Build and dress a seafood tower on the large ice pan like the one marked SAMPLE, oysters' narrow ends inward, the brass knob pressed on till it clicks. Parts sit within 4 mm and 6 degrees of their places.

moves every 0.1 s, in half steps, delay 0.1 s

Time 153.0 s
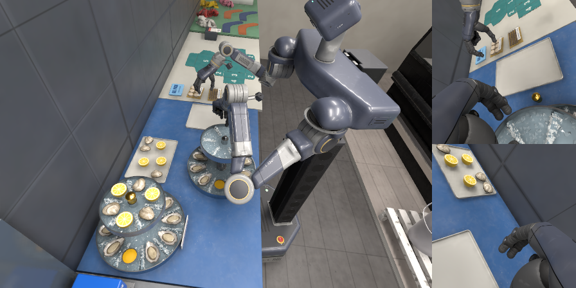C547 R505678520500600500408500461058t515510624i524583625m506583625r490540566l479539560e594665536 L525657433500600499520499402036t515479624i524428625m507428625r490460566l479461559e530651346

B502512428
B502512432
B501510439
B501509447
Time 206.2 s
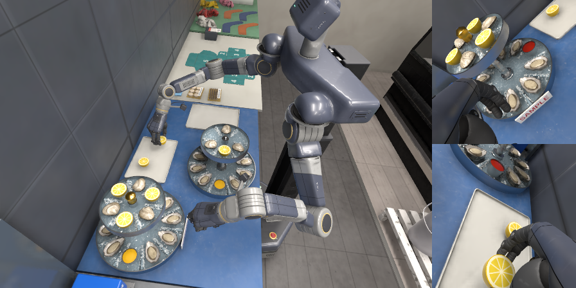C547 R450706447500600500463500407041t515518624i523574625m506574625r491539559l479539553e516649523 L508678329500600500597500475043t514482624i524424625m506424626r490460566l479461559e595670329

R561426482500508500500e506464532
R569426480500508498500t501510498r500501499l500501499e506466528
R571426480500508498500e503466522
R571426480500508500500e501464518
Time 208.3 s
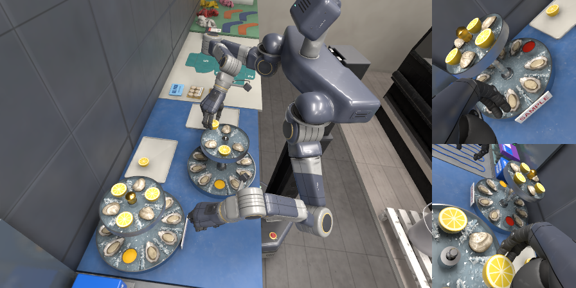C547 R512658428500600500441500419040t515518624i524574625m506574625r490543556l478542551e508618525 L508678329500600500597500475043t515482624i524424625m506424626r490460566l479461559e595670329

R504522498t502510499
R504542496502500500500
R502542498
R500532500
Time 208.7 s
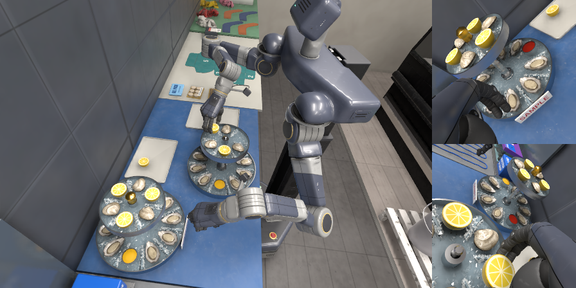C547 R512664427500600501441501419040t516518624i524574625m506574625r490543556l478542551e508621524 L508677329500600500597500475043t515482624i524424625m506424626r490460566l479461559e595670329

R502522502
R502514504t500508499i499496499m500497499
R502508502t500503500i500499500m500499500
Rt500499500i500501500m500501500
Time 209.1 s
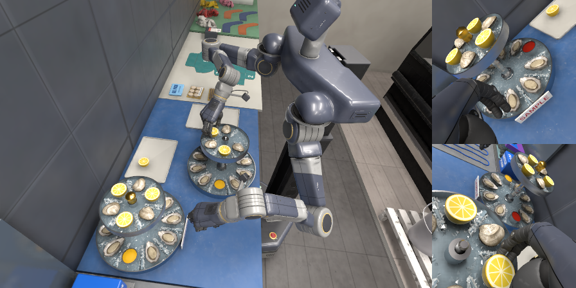C547 R512669427500600501441500419041t516518624i524574625m506574625r490543556l478542551e508625525 L508677329500600500597500475043t514482624i524424625m506424626r490460566l479461559e595670329

Rt500498500i500502500m500502500
Rt500497500i500503500m500503500
Rt500496500i500504500m500504500
Rt500496500i500505500m500506500r500500503l500498504
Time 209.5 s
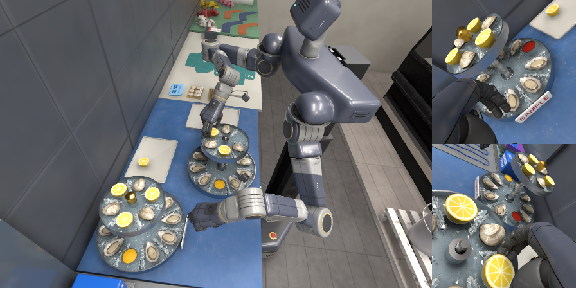C547 R512669427500600501441500419046t516515624i524576625m506576625r490543556l478542551e508625524 L508678329500600500597500475043t514482624i524424625m506424626r490460566l479461559e595670329

R502500502i500504500m500504500r500499504l500499503
Rr500498507l501498506
R502498502l500500503
R502492502t499500500r500500503l500500503
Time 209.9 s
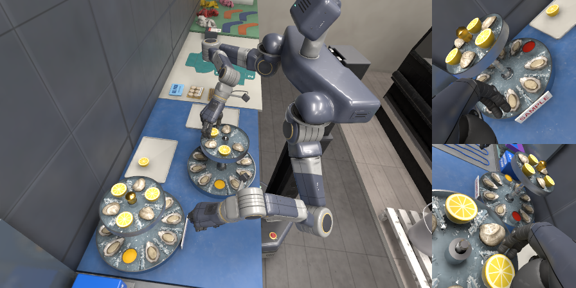C547 R512669427500600501441500419055t516512624i524581625m506581625r490541562l478540556e508625524 L508678329500600500597500475043t515482624i524424625m506424626r490460566l479461559e595670329

R502484502r500500502l500500502
R500470502r500500502e498478498
R494460502500502500500t500497500i500504500m500504500e498472498
R480462499500508500500l501500501e496478498 Le498502496
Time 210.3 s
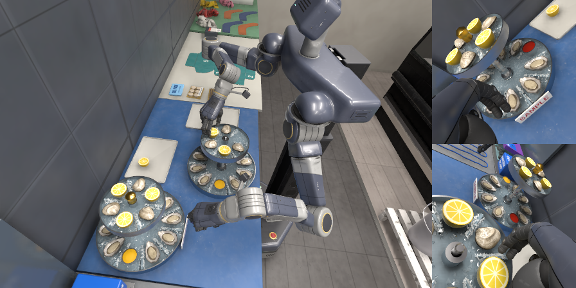C547 R512665427500600500441500419055t515511624i524581625m506581625r490541565l478540558e508622524 L508677329500600500597500474043t515482624i524424625m506424626r490460566l479461559e595669329

R462472496498512500500r500500501e496486498
R440490496500516500500l500499501e496494494
R422508495500522500500e495502490
R413526493500526500500e493514484
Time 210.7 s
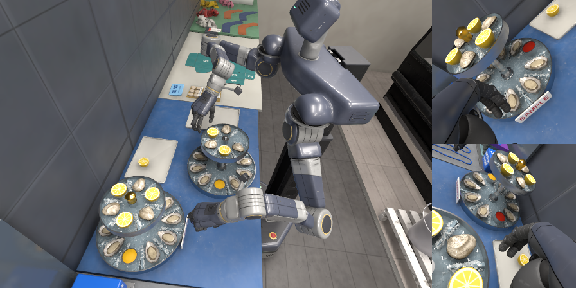C547 R501660426500600500432500426061t515509624i524585625m506585625r490541566l479539559e507619523 L508677329500600500597500475043t515482624i524424625m506424626r490460566l479461559e594670328

R412538495500526502500e491520483 Le500498502
R416548495500524502500e491524481
R415552493498524502500e491528477
R417554493498524502500e490526475
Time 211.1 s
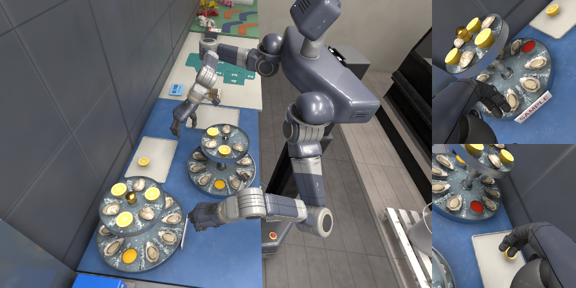C547 R481669424501600501419501441061t515509624i524585625m506585625r490541566l478539560e505623519 L508678329500600500597500475043t514482624i524424625m506424626r490460566l479461559e595670329

R420556495500524502500e490528473
R420554495500524502500e490530467
R420556495500524500500e490528463
R420558495500524500500e489526457
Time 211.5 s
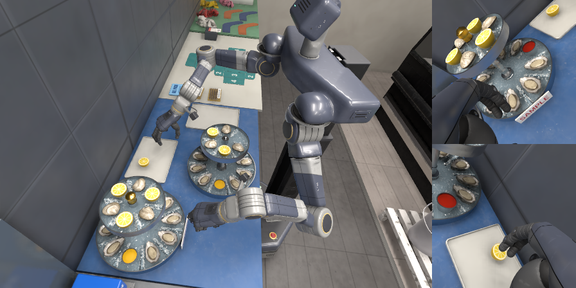C547 R464680423500600500411501455061t515509624i524585625m506585625r490541566l478539560e503628513 L508677329500600500597500475043t514482624i524424625m506424626r490460566l479461559e595670329

R419558493498524502500e491528454
R419558493498522502500e491526448
R422558495500522502500e492524442
R432552496500520502500e494522442
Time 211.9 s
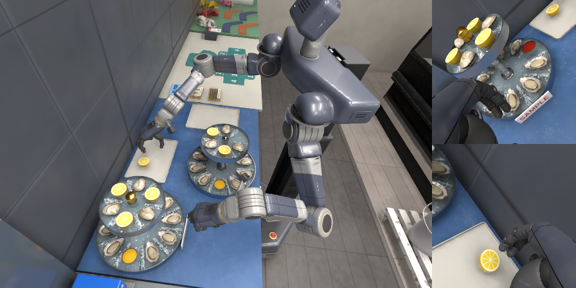C547 R444695421501600500404501473061t515509624i524585625m506585625r490541566l478539560e501634502 L508678329500600500597500475043t515482624i524424625m506424626r490460566l479461559e595670329

R446544495498516502500e497518450
R464530498498512502500
R478516499500508502500
R492506500
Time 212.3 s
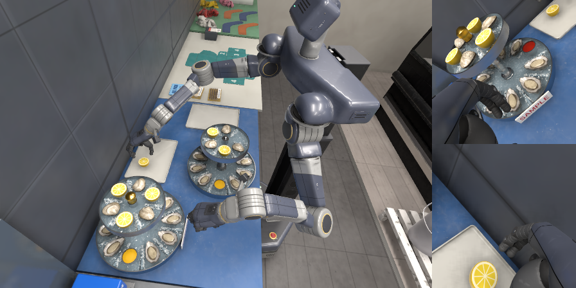C547 R433703420501600500401501484061t515509624i524585625m506585625r490541566l478539560e500638492 L508678328500600500597500475043t515482624i524424625m506424626r490460566l479461559e595670329

R500502502
hold
hold
R506520500
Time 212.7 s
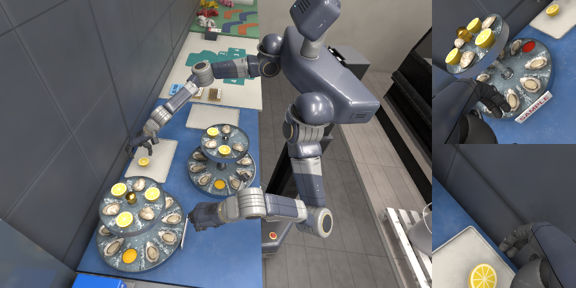C547 R432704420500600500401500485061t515509624i524585625m506585625r490541566l478539560e500638490 L508677329500600500597500475043t514482624i524424625m506424626r490460566l479461559e595670329

R508542500
R504544502
R502536504
R502526502
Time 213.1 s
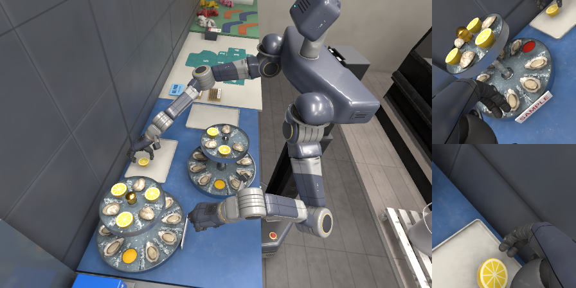C547 R432711420501600500401501485061t515509624i524585625m506585625r490541566l478539560e501642489 L508678328500600500597500475043t515482624i524424625m506424626r490460566l479461559e595670329

R504516502t500504500i500495500m500496500
R502508502t500505500m500495500
Ri500495500m500495500
R502502502t500504500i500495500m500495500
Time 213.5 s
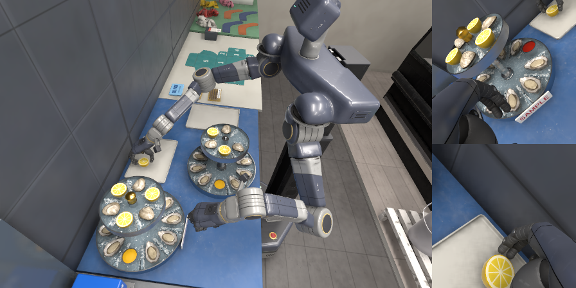C547 R432716420500600500401500485054t515512624i524581625m506581625r490541566l478539560e502644488 L508678329500600500597500475043t515482624i524424625m506424626r490460566l479461559e595670329

R502502502t500504500i500495500m500495500
Rt500504500i500495500m500495500
R502500502t500504500i500495500m500495500
Rt500499500i500495500m500498500
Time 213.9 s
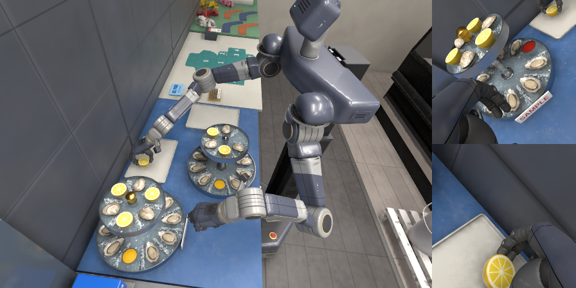C547 R432716420500600500401500485045t515516625i524576625m506576625r490541566l478539560e502644488 L508678329500600500597500475043t515482624i524424625m506424626r490460566l479461559e595670329

R502500502t500504500i499499500
Rt501509499i499498500m500497499r500500497l501501498
Rt501512498i499498499m500496498
Rt501510498i500497499r500500497l501501497
Rt500510499i500494499m500493499r500500497
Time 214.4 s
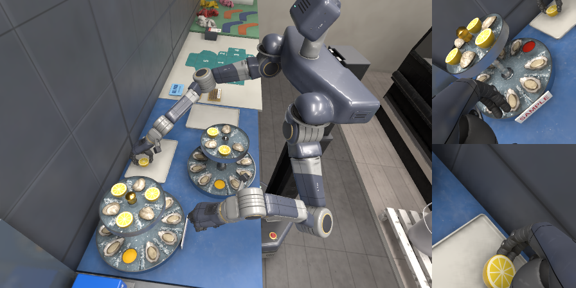C547 R433716420500600500401500485042t515517625i524574626m506574625r490541564l479539558e502645487 L508678329500600500597500475043t514482624i524424625m506424626r490460566l479461559e595670329

Rl500500498
R502498504r500500497l500500498
hold
Rt500511498m500495498r500500497l500501498
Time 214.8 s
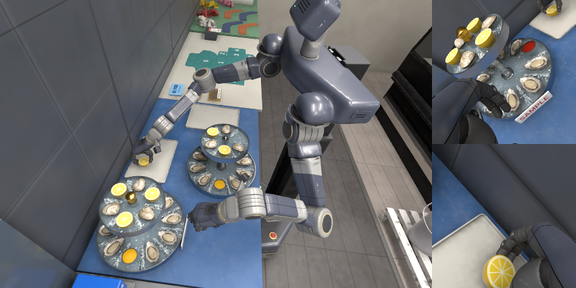C547 R432717420500600500401500485040t515517624i524573625m507573625r490541561l479540556e502645488 L508678329500600500597500475043t515482624i524424625m506424626r490460566l479461559e595670329

hold
Rr499501497l500501498
R500494502
R502488502
R504474502m499495499r500501499l500501499e497484508
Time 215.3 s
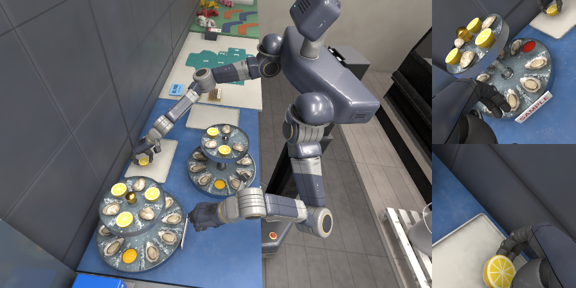C547 R432716420500600500401500485040t515518624i524573625m507573625r490541557l478541552e502644488 L508678329500600500597500475043t515482624i524424625m506424626r490460566l479461559e595670329

R506456504500498502500e493476514
R514442503500492500500e494474526
R532436504500486500500e496474540
R550432503500476500500e499474552
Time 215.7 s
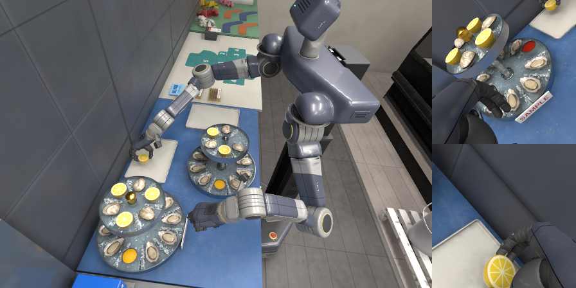C547 R433710420500600500401500483040t515518624i524573625m506574625r490542556l478542551e501640492 L508678328500600500597500474043t514482624i524424625m506424626r490460566l479461559e595670329

R568434504500466500500e504474562
R582436505500462500500e508476562
R586436505500460498500e512474561
R588438505500458498500e514474557
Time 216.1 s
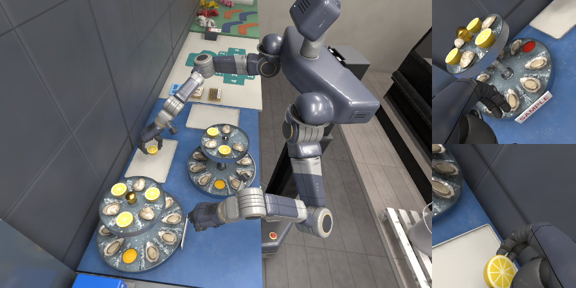C547 R448693421499600500408499460040t515518624i524573625m506574625r490542556l478542551e501634505 L508677329500600500597500475043t514482624i524424625m506424626r490460566l479461559e595670329

R588438505500456498500e513472549
R588436505500456498500e513470543
R588436505500458498500e512470537
R588438505500458500500e512470531
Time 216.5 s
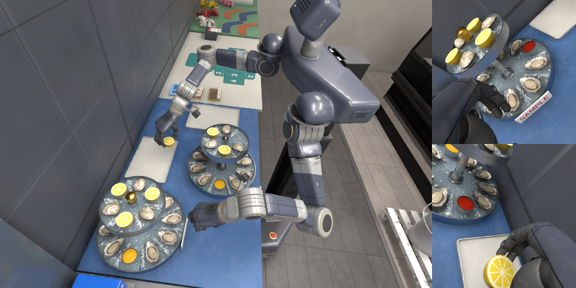C547 R467679421499600500426500433040t515518624i524573625m506574625r490542556l478542551e504628516 L508678329500600500597500475043t515482624i524424625m506424626r490460566l479461559e595670329

R588438503500458500500e512474529
R588438503500456498500e509476519
R588440503500456498500e509480519
R592448504500456498500e507488512
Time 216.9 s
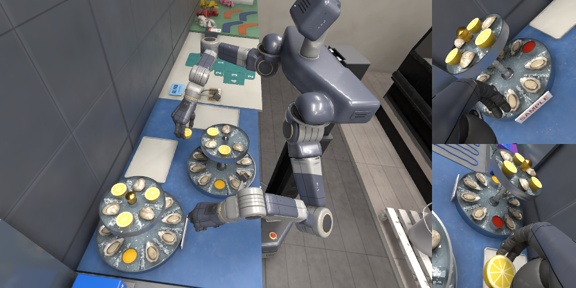C547 R486666422499600500451500413040t515518624i524573625m506574625r490542556l478542551e507622523 L508678329500600500597500475043t514482624i524424625m506424626r490460566l479461559e595670328

R596456504500454498500e505490510
R600468504500452498500e502498506
R602478504500450498500e498506496
R606490503500448498500e493516488
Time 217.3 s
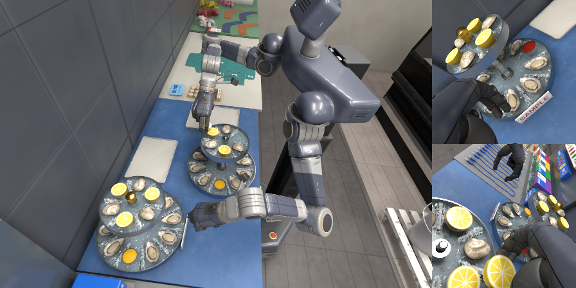C547 R507656423499600500484500401040t515518624i524573625m506574625r490542556l478542551e508619525 L508677329500600500597500474043t514482624i524424625m506424626r490460566l479461559e595669329

R606496503500448498500e491514483
R598504504500452498500e489514477
R588512505500458500500e487518479
R568514504500468500500e489514479
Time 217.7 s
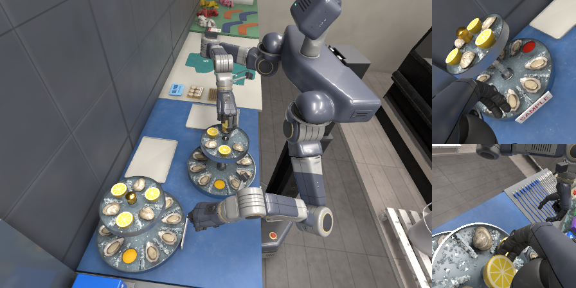C547 R530656423500600500523500403040t515518624i524573625m506574625r490542556l478542551e506622522 L508678329500600500597500475043t515482624i524424625m506424626r490460566l479461559e595669329

R542510501500480498500
R522506503500490498500t502510499i499495499r500501500
R510502503
hold
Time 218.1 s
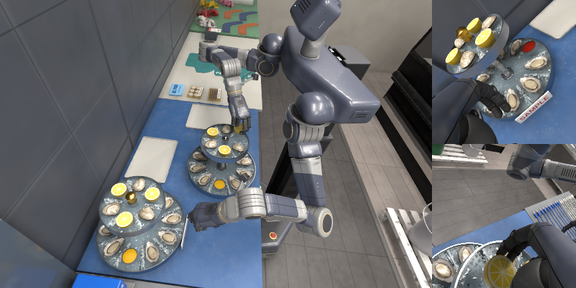C547 R540658424500600500539500408040t515518624i524573625m506574625r490542556l478542551e505624518 L508677329500600500597500475043t514482624i524424625m506424626r490460566l479461559e595670329

hold
R502524502
R504546502
R504544502t500511498
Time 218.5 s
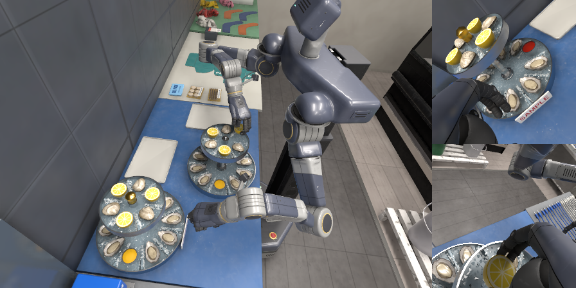C547 R541659424500600500540500408040t516518624i524573625m506573625r490543556l478542551e505626518 L508677329500600500597500475043t515482624i524424625m506424626r490460566l479461559e595670329

R502532502
R502522502
R502514502t500508499i500496499m500496499
R502508502t500503500i500499500m500499500
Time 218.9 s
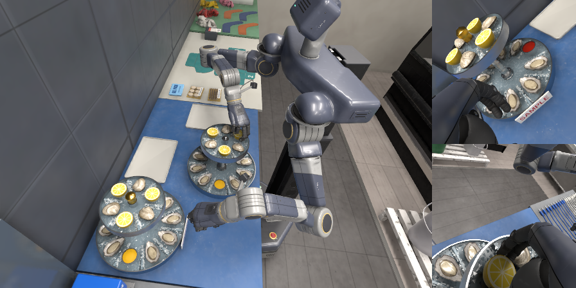C547 R541668424500600500540500408040t516518624i524573625m506573625r490543556l478542551e506631519 L508677329500600500597500475043t514482624i524424625m506424626r490460566l479461559e595670329

Rt500499500i500501500m500501500
Rt500498500i500502500m500502500
Rt500497500i500503500m500503500
Rt500496500i500504500m500504500
Rt500496500i500506500m500506500r500499502l500498503
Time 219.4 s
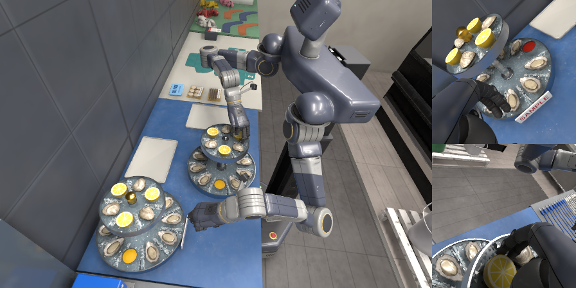C547 R541670424500600500540500408045t515515624i524575625m506576625r490543556l478542551e507631520 L508678329500600500597500475043t514482624i524424625m506424626r490460566l479461559e595670329

R502500502r500498506l500499503
Rt500499500i500503500r500499504l500499504
R502498502l500500503
R502492502r500500502l501498504
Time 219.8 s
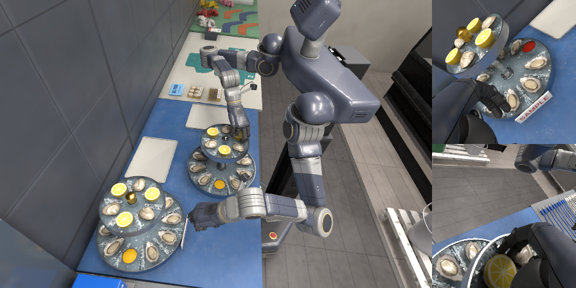C547 R541670424500600500540500408054t515512624i524581625m506582625r490541561l478541555e507631520 L508678329500600500597500475043t515482624i524424625m506424626r490460566l479461559e595670329

R502484502e496486500
R502472504500498500500r500500502l501499503e496482498
R498460508t500505500i500496500m500496500r500499504e498480500
R493460520500496500500i500495500m500495500e505484522
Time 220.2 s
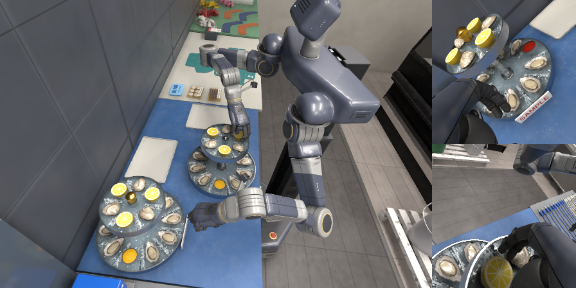C547 R541666424500600500540500408055t515511624i524581625m506582625r490541563l479539559e506629519 L508677329500600500597500475043t514482624i524424625m506424626r490460566l479461559e595670329

R486466539500494500500t500501500i500499500m500499500
R478480561500490500500t500505500i500498500m500498500r500500499l500500499
R471494578500488500500t500502500r499500500l501500500
R467504588500486500500t500503500r499500500l500500499e571534574
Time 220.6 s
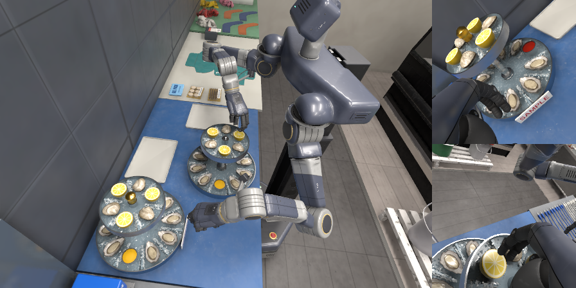C547 R538659432500600500545500411047t515516624i524578625m506578625r490540566l479539560e511628528 L508678328500600500597500475043t514482624i524424625m506424626r490460566l479461559e595670328

R466512590500484500500t499500500r500500501l500500501e576532567
R467526584500486500500e576536555
R471542576502488500500t500499500e569534542
R476558564502490500500e562536528
